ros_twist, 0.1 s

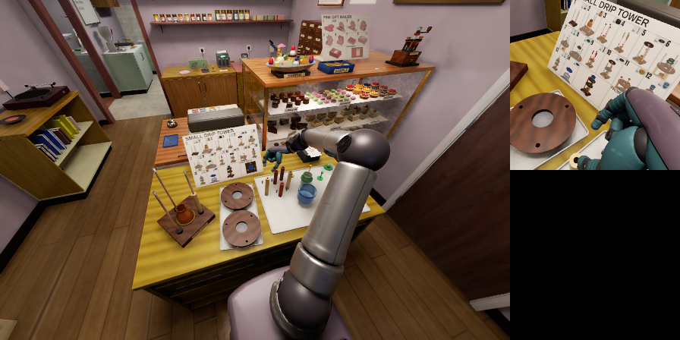R 582 -123 201, -21 42 -88, 89 46 0, 22, tips 15 21 124, 15 73 126, 6 44 74, -10 41 66, -21 39 59. Base. Camera 21 127 774, 68 -22 -70, -30 -95 0

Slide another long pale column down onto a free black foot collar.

twist: {linear: {x: -0.014, y: -0.017, z: -0.062}, angular: {x: 0.00, y: 0.00, z: 0.00}}
gripper: {position: 0.022}
thumb: {thumb_x: 0.000, thumb_y: 0.000, thumb_z: 0.000}
index: {index_x: 0.000, index_y: 0.000, index_z: 0.000}
middle: {middle_x: 0.000, middle_y: 0.000, middle_z: 0.000}
ring: {ring_x: 0.000, ring_y: 0.000, ring_z: 0.000}
little: {little_x: 0.000, little_y: 0.000, little_z: 0.000}
cmd_vel: {linear: {x: 0.000, y: 0.000}, angular: {z: 0.00}}
